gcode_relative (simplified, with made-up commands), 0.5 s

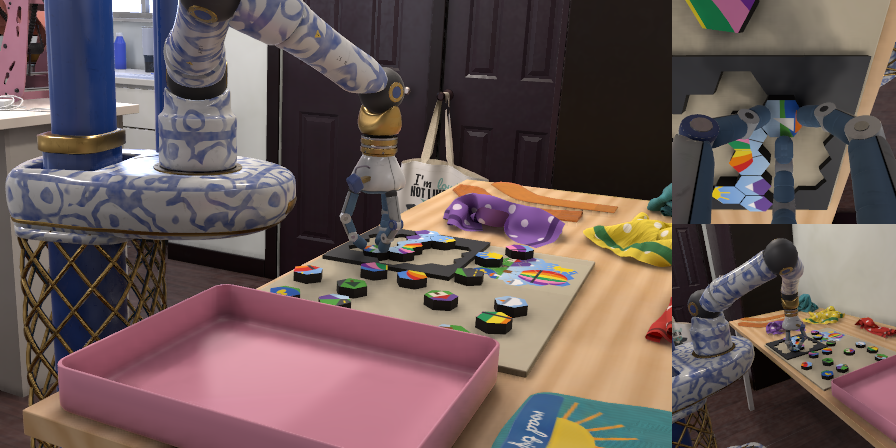R 402 -78 36, 1 1 -100, -70 71 0, 27, tips 0 -22 146, 19 11 145, -18 10 145. Base. Camera 565 -1330 382, -18 95 -24, 98 19 3

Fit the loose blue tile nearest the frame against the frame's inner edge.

G91 G1 X0.0 Y0.0 Z0.0 A0.0 B0.0 C0.0 S53.9
M100 (thumb) 0.0 -26.5 7.9
M100 (index) 29.5 16.9 11.8
M100 (middle) -30.7 17.9 12.1
